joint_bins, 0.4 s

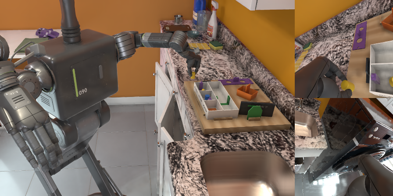R joints 13 111 19 118 -76 76 -146, 348 -362 1264, 0 0 -100, 100 0 0, 96, tips 15 -12 123, 21 106 124, 4 106 125, -13 107 122, -28 104 102. L joints 113 134 -105 134 43 -94 76, 145 588 1016, 1 1 -100, -17 -99 -1, 7, tips 15 -31 124, 15 -62 125, 6 -44 63, -10 -42 56, -22 -41 51. Torso joints 355. Base. Camera 819 -566 1663, -55 65 -52, 76 65 0

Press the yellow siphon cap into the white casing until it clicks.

129 128 128 128 128 128 128 255 128 128 128 128 128 128 128 128 128 128 128 128 128 128 128 106 59 138 118 158 77 230 0 128 128 128 128 128 128 128 128 128 128 128 128 128 128 128 128 128 128 128
